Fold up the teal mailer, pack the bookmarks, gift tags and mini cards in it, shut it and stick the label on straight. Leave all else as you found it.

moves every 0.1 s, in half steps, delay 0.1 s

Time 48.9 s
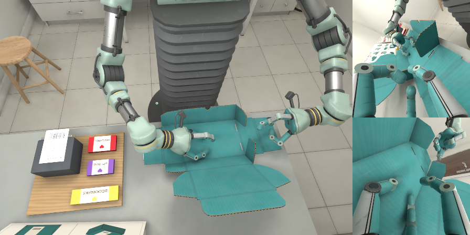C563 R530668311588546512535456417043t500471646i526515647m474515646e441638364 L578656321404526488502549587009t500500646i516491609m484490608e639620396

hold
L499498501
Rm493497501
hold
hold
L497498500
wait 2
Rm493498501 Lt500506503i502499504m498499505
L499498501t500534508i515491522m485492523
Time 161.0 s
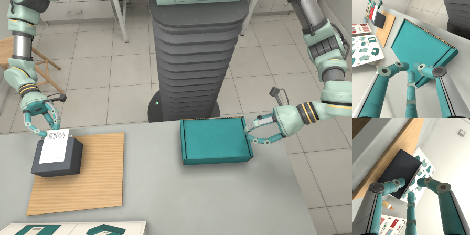C563 R396652314558521421513402483030t500477646i520512646m480511646e379597415 L560642310424565492524538589012t500514647i512493646m488493647e630619379

Rt500504500i497498500m503499500
Rm504498500
Rt500504500i497498500
Rt500504500i496498500m504498500
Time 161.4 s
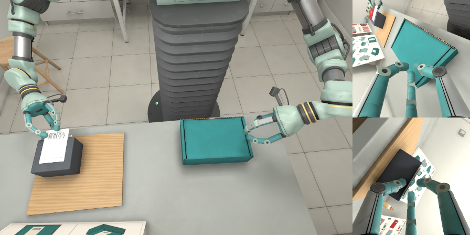C563 R397652314558521421513402483025t500480646i518511646m482510646e379597415 L560642311424565492524538589012t500514647i512493646m488493647e630619379

Rt500504500m504498500
Rt500504500i496498500m504498500
Rt500504500i496498500m504498500
Rt500504500i496498500m504498500
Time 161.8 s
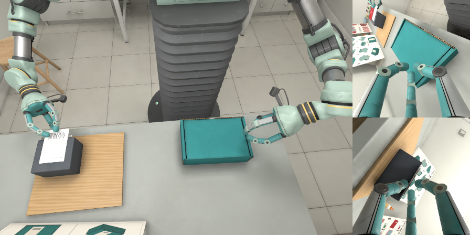C563 R397652314558521421513402483016t500484646i514509646m487508646e379597415 L560642311424565492524538589012t500514647i512493646m488493647e630619379

Rt500504500i496498500m504498500
Rt500504500i496497500m504497500
Rt500504500i496497500m504497500
Rt500504500i496497500m504497500
